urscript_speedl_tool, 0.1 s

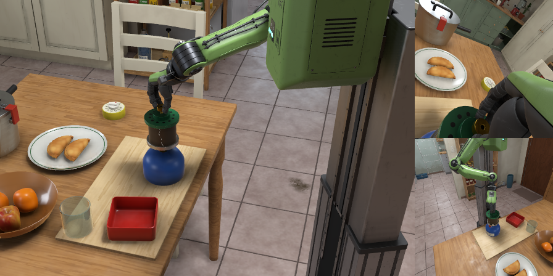R -119 834 1380, -1 100 5, -63 -5 78, 19, tips 15 30 124, 23 64 125, 6 63 125, -10 41 58. Base. Camera 1086, 1 56 83, 100 -1 0

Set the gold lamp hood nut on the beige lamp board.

speedl(in_tool([0.004, 0.003, -0.034, 0.00, 0.00, 0.00]), a=5)
rq_move(244)
set_thumb([0.000, 0.000, 0.000])
set_index([0.000, 0.000, 0.000])
set_middle([0.000, 0.000, 0.000])
set_ring([0.000, 0.000, 0.000])
set_base([0.000, 0.000, 0.00])
